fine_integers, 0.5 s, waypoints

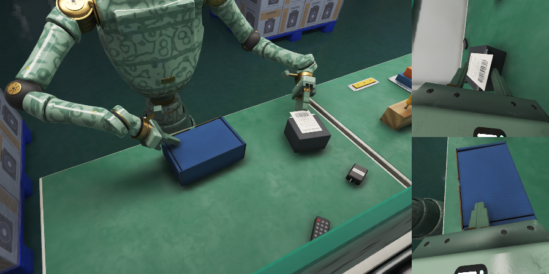R 445 -87 893, 6 72 -70, 99 5 13, 0. L 506 399 887, 72 -57 -39, -41 11 -91, 52. Base. Camera 1015 -239 1536, -62 29 -73, 43 90 -1
44495,-8672,89288,-16925,-18726,-8501,0,50639,39926,88663,-11883,20082,-14353,5190,0,0,0

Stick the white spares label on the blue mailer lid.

44499,-8668,88860,-16980,-18751,-8403,0,50671,39981,88613,-11892,20088,-14339,0,-2,-1,0
